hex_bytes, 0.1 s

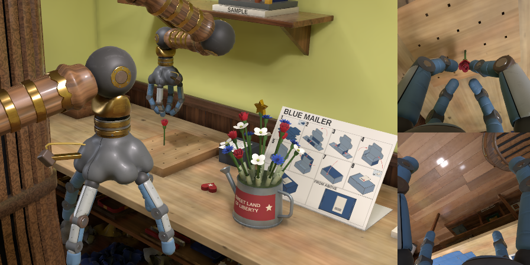R -137 489 856, 0 100 0, 49 0 87, 195, tips 0 -110 179, 109 0 179, 0 109 179, -109 0 179. L -117 640 2037, -1 100 -2, -28 -2 -96, 36, tips 0 28 179, 28 0 179, 0 -28 179, -28 0 179. Camera 816, 1 34 94, 100 -2 0

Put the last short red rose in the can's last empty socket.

8008008008008008000008008008008008008008008008008008008007FF805882800800800D10800800800800800800800800800800800800
